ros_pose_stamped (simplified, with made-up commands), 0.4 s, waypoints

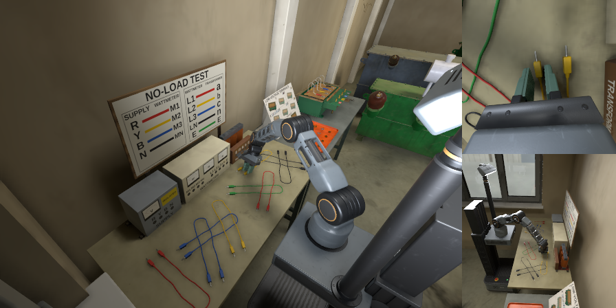R 544 -188 24, 3 37 -93, 99 -10 0, 22. Base. Camera 67 616 872, 47 -63 -62, -79 -61 2
pose: {position: {x: 0.5439, y: -0.1880, z: 0.0238}, orientation: {x: -0.729, y: -0.657, z: -0.139, w: 0.129}}
gripper: {position: 0.0218}
base: {forward: 0.0000, left: 0.0000, turn_left: 0.000}

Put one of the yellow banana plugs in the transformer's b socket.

pose: {position: {x: 0.5439, y: -0.1880, z: 0.0177}, orientation: {x: -0.729, y: -0.657, z: -0.139, w: 0.129}}
